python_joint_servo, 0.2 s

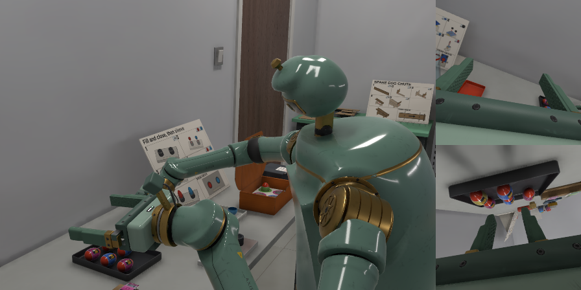R joints 66 68 -65 95 139 -47 126, 584 -276 83, 41 74 -53, -88 48 -1, 42. L joints 36 50 -2 141 54 -66 -124, 554 247 321, 94 -35 -7, -33 -93 14, 110. Torso joints 199. Base. Camera 336 1022 650, 2 -97 -24, -100 -3 2
right.servo_j([1.160, 1.194, -1.127, 1.653, 2.434, -0.823, 2.205])
right.gripper.move(0.042)
left.servo_j([0.622, 0.874, -0.038, 2.454, 0.950, -1.146, -2.158])
left.gripper.move(0.110)
torso.move(0.199)
base.move(0.000, 0.000, 0.000)

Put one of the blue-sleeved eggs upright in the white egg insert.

right.servo_j([1.157, 1.136, -1.144, 1.614, 2.396, -0.791, 2.207])
left.servo_j([0.622, 0.874, -0.037, 2.455, 0.951, -1.145, -2.159])
